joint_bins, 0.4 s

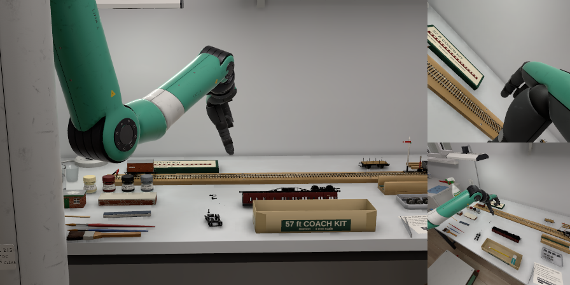R joints 34 11 99 17 -63 -42, 638 -301 144, 18 -26 -95, 98 5 17, 68, tips 21 -2 154, 21 118 155, 9 54 93. Camera -833 -239 480, 97 -2 -23, -2 -100 -1

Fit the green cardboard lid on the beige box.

76 156 90 64 137 183 145 128 128 128 128 128 128 128 128 128
